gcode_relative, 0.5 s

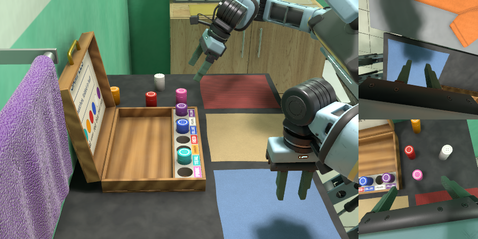R 543 -222 127, 50 4 -86, 8 -100 0, 110. L 383 355 123, 0 0 -100, 100 1 0, 34. Base. Camera 623 975 680, -2 -85 -53, -100 2 0

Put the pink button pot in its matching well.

T1 G91 G1 X6.3 Y1.0 Z-12.2 A0.0 B0.0 C0.0 S97.9
